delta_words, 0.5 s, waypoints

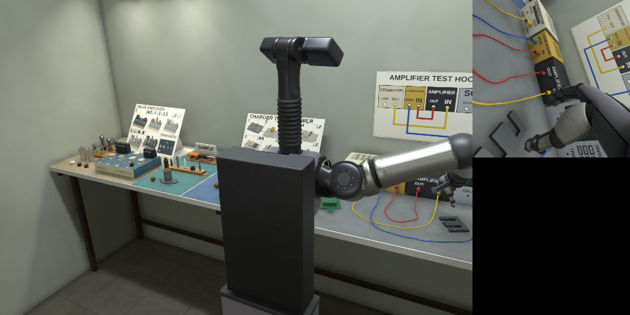R 704 655 1241, 26 95 16, 5 -18 98, 68, tips 12 -2 105, 20 79 105, 5 79 106, -8 34 56. Base. Camera 766, -2 35 94, 100 6 0

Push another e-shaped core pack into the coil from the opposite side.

R right 1 down 46 near 1 tipaway 0 close 1t500500500i500500501m500500500r500500499 B500500500
